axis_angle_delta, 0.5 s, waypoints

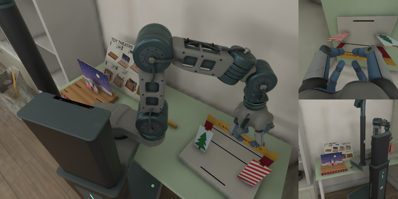R 99 -510 273, 1 -28 -96, 93 36 -9, 38, tips 0 -28 157, 29 0 157, 0 28 157, -29 0 157. Base. Camera -351 -286 809, 67 23 -71, 33 -94 0

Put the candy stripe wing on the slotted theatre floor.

position: -4.8 -5.5 -2.7; rotation: 0.70 0.70 -0.12 7.4; gripper: 3.8; thumb: 0.0 0.0 0.0; index: 0.0 0.0 0.0; middle: 0.0 0.0 0.0; ring: 0.0 0.0 0.0
base: 0.0 0.0 0.0
